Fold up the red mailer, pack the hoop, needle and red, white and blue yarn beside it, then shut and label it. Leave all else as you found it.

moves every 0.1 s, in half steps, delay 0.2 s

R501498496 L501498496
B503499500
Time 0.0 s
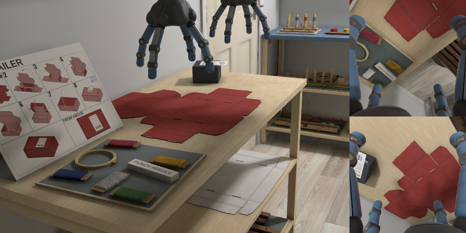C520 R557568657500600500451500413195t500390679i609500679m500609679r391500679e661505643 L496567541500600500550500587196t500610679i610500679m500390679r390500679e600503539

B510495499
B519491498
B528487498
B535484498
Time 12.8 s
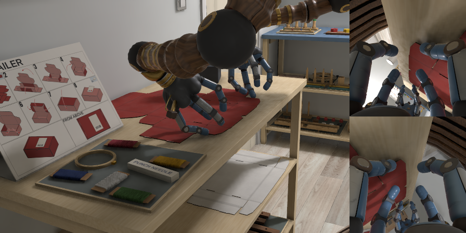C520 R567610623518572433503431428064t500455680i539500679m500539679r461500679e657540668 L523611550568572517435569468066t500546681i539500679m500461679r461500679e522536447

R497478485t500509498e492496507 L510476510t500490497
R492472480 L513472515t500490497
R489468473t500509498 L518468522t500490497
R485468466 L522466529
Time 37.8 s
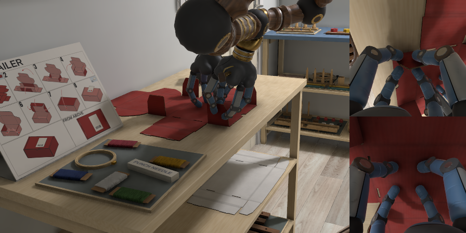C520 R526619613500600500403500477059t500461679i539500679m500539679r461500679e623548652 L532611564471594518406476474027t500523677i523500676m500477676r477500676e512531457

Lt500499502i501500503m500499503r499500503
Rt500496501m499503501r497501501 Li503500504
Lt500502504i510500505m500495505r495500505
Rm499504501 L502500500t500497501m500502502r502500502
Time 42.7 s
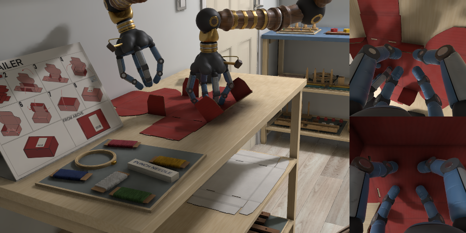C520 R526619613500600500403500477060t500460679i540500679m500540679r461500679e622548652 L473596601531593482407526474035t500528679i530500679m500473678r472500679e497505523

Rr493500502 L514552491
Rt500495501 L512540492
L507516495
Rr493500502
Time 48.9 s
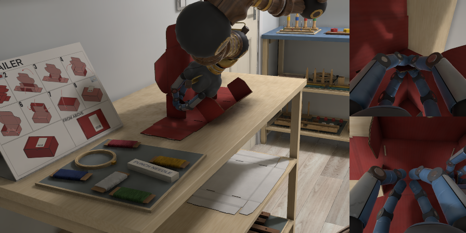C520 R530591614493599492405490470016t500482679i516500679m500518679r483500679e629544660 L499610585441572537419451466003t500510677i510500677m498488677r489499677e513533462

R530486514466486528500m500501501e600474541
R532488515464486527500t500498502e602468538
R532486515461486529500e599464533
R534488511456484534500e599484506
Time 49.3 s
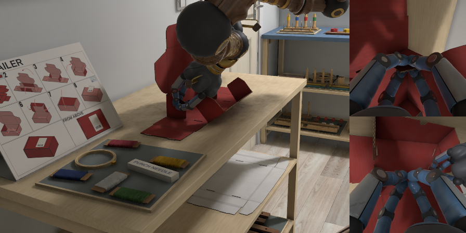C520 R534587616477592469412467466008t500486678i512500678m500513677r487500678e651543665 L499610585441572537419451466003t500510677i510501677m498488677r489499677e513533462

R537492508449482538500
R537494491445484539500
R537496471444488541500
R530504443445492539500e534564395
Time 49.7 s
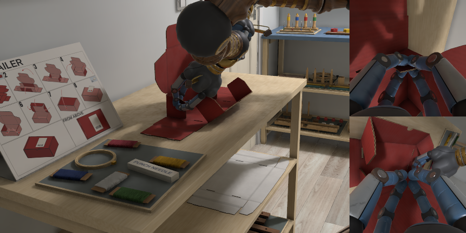C520 R542583618461566436430433473010t500485679i515500679m500515679r486500679e673541665 L499610585441572537420451466003t500510677i510501677m498488677r489499677e513533462

R522512417446494536500e515546419
R511520420455496527500e499524457
R501528447470498518500e488514481
R495534474481498510500e477506501
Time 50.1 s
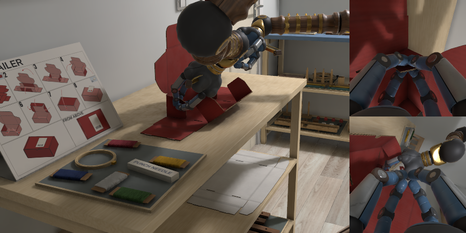C520 R548582605452521415455411503010t500485679i515500679m500515679r486500679e683553645 L499610585441572537420451466003t500510677i510501677m498488677r489499677e513533462

R491536496e473502511
R484528509497500495500e471502510
R477516512496500489500
R473506513493500484500
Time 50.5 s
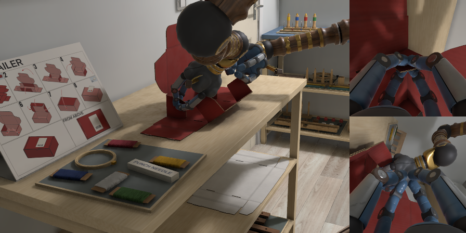C520 R547588599451503413464408517010t500485679i515500679m500515679r486500679e679555643 L499610585441572537419451466003t500510677i510501677m498488677r489499677e513533462

R468498516492502482500
R468496518492502482500
R470498518491502484500e467504501
R470500516491502484500
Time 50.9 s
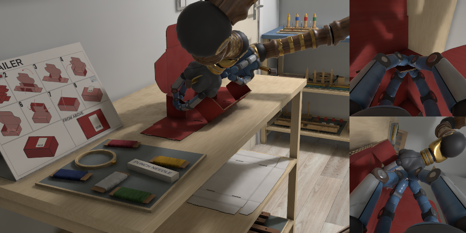C520 R541590602452504413454414522010t500486679i515500679m500515679r486500679e672555646 L499610585441572537420451466003t500510677i510501677m498488677r489499677e513533462

R470502514491502484500
R470504516491500486500
R470506516491500486500
R472506515494502491500
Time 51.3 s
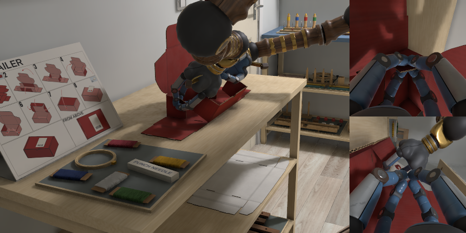C520 R534590606451504413443423528010t500486679i515500679m500515679r486500679e665555647 L499610585441572537420451466003t500510677i510501677m498488677r489499677e513533462

R474506515496502497500t500499499
R477508514498500500500
R477510512
R485510511
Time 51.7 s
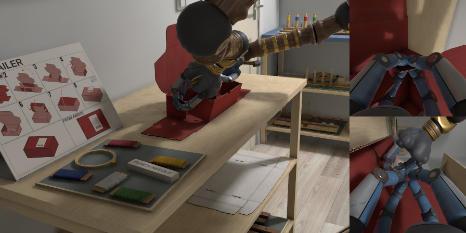C520 R527591610451504413437429532010t500486679i515500679m500515679r486500679e658554650 L499610585441572537420451466003t500510677i510501677m498488677r489499677e513533462

R499506514e488496508
R504506509t500499501
R502510500
R497514495
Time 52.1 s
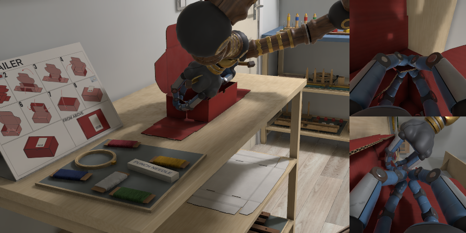C520 R524593613451504413436430532010t500485678i515500679m500515679r486500679e653553652 L499610585441572537419451466003t500510677i510501677m498488677r489499677e513533462

R495516493
R497514493r499500500
Rt500498501
hold
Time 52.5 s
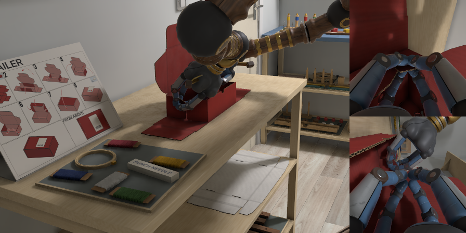C520 R523594613451506413436430531009t500486678i515500679m500515679r487500679e652553652 L499610585441572537420451466003t500510677i510501677m498488677r489499677e513533462

Rr496499501
R503510495t500498501 L500500500500500500500
hold
Rr496498501
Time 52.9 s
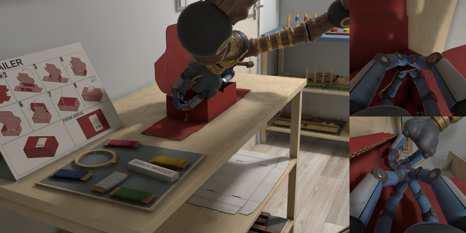C520 R523594613451508413435430530010t500486679i515500679m500515679r487501678e653552653 L499610585441572537420451466003t500510677i510500677m498488677r489499677e513533462

Rr495498502
hold
L502498500500500500500
Rr496497502
Lt500484489i477499483m502522484r525502482
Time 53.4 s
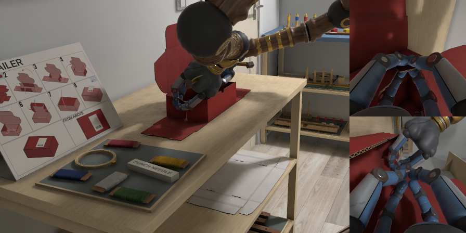C520 R523594613451508413436429529011t500485679i515500679m500515679r486501679e653553653 L499610585440571537420451466003t500510677i510500677m498488677r489498677e513533462

Lr525503483
L500502498t500490493i485498489m502515490r516503489
Rr497496500 L502508498496500497500t500499499i498498498m502502498r503502498
L502510498495500495500t500503500i503498500m502498500r498502500
Rt500500501 L502510498t500503500i503498501m502496500r497502500
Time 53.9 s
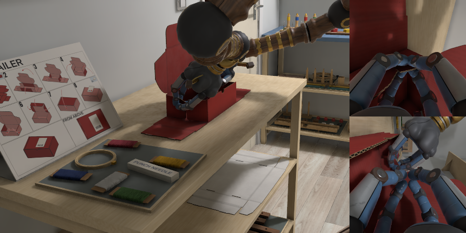C520 R523594613451508413436429530011t500485679i515500679m500515679r485501679e653553652 L499610585440571537420451466003t500510677i510500677m498488677r489498677e513534462

Rt500501500 Lt500503499i503498500m502496500r497501499
Lt500502500i503499500r497500500
Rr496497502 Lt500507500i508499500m501492501r493500500
Lt500513501i515500501m501484502r487500501
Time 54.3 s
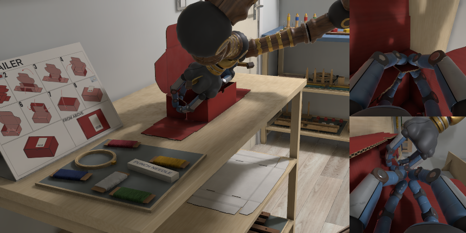C520 R523594613451508413437429530011t500485680i515500679m500515679r486500678e653553652 L499611585442573536419452466010t500514677i514500677m499485676r485500677e513534463

Rr496497502 Lt500517501i518500501m501477502r483501501
Lt500518502i519500502m501472502r481501502
Rt500499499 Lt500513501i514500501m500475500
Rr497497501 Lt500506501i508501501m500482500r493500501
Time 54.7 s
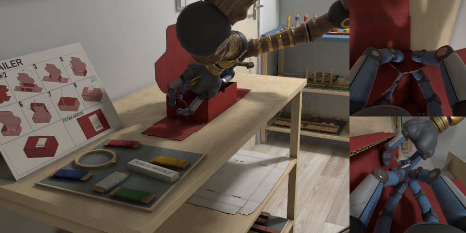C520 R523594613450508413436429530010t500486679i515500679m500515679r485500679e653553652 L499611585442574536419452467037t500527678i526499678m500471678r473500678e513533463

R502510498 Lt500502500i503501500
Rt500498501 Lm500496500
L504498499m500501500
Rr498498501 L506496499m500504501
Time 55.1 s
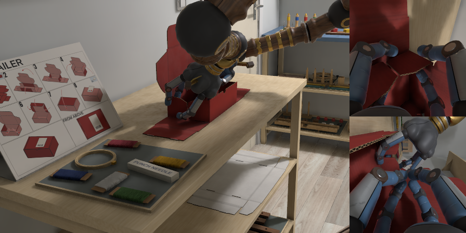C520 R523594613451508413436429530009t500486678i515500679m500515679r484499679e653553652 L499612584442574535419452467073t500540679i540500679m500447678r461501679e513533463

L511486494m500506501
L526464485m500507501
L538446475m501506500
L540438465m501505500
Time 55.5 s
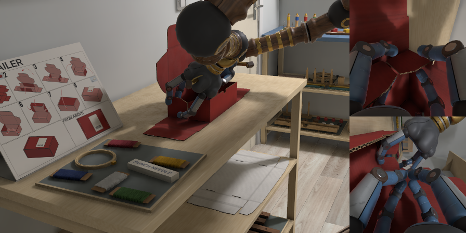C520 R523594613451508413436430530010t500485679i515500679m500515679r485499679e653553652 L500610584442573535419452466070t500540679i540500679m499450679r461501679e513533462

Rr498499500 L529444459506494493500m502503500
Rt500499501 L501466457520478474500
L477490454533464458500m500503500
L459502451539458451500e566506397
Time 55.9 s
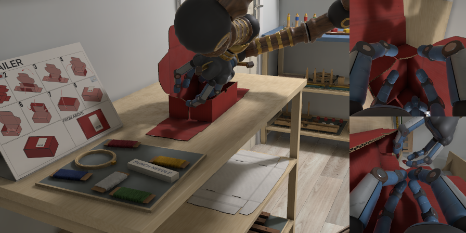C520 R523594613451508413436429530010t500485679i515500679m500515679r485499679e653553652 L507598577443574536419455464063t500540679i540500679m500458679r461500679e512530455

L452506447539456449500e572504403
L450510445539456449500e569498412
Rr496499502 L448510444539456449500e567494422
L448510444540456447500e563492434
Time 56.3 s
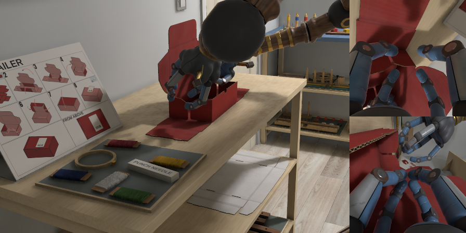C520 R523594613451508413436429530010t500485679i515500679m500515679r486500678e653553652 L500598567459581542426497432060t500540679i540500679m500460679r461500679e526531434

Rr496499502 L448512444540456447500
Rr496499501 L448512444542454447500
L452514447539456449500
L468526457531466460500
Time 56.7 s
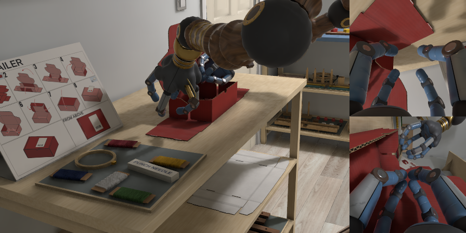C520 R523594613451508413436429530010t500485679i515500679m500515679r485500679e653553652 L489601555475580555462544419060t500540679i540500679m500461679r461500679e540530419

L486536470522474472500
L504538489513486486500
L516536501
Rt500500499r496498502 L513532507
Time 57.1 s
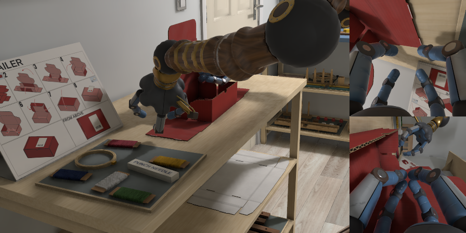C520 R523594612451508413436429530010t500485679i515500679m500515679r485500679e653553652 L482606546482571568502569428060t500540679i540500679m500461679r461500679e548529413

L509524508
L504512503
Rt500499501 L502502500
Rt500498501
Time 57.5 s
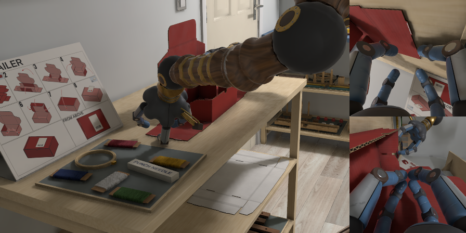C520 R523594612451508413436429530009t500486678i515500679m500515679r485500679e653553652 L484613547482570569504570429060t500540679i540500679m500461679r461500679e550532414

Rr498498501 Lt500502501
L502496500
Rr498498500 L507486497500498498500
L512478492500496498500t500502500e507492487
Rt500499501 L516488491500494500500t500500499e509492486
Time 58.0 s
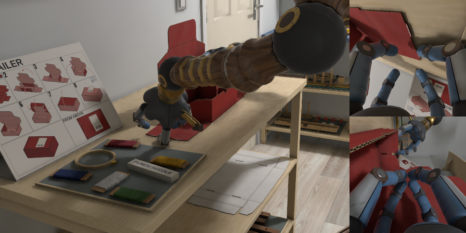C520 R522594612451508413436429530010t500486678i515500679m500515679r485500680e653553652 L484613547482570569504570429059t500539679i540500679m500461679r461500679e550532414

L518502494500494502500e508496491
L513514499t500499500e498496498
Rt500499501 L505516503e485494503
Rr496497502 L503510505e479490502
